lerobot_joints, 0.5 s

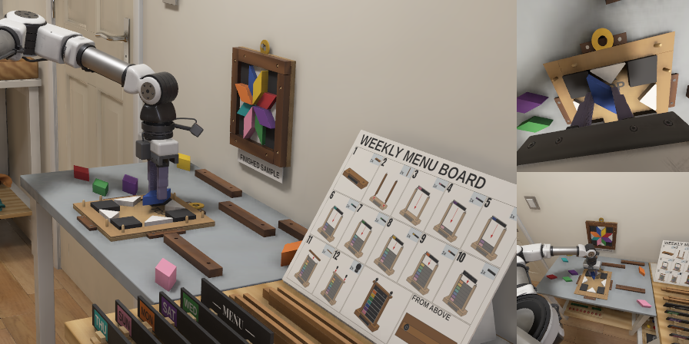R joints -68 97 102 119 90 77 118, 659 78 48, 0 1 -100, 22 -98 -1, 33. Torso joints 589. Base. Camera 294 -1666 598, 31 91 -27, 95 -31 4
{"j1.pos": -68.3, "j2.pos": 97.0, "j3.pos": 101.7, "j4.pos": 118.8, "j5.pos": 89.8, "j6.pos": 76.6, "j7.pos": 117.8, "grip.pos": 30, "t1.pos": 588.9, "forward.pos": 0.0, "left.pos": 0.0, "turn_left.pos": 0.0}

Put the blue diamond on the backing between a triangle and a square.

{"j1.pos": -68.0, "j2.pos": 96.1, "j3.pos": 103.0, "j4.pos": 118.2, "j5.pos": 91.1, "j6.pos": 75.8, "j7.pos": 117.8, "grip.pos": 24, "t1.pos": 588.9, "forward.pos": 0.0, "left.pos": 0.0, "turn_left.pos": 0.0}
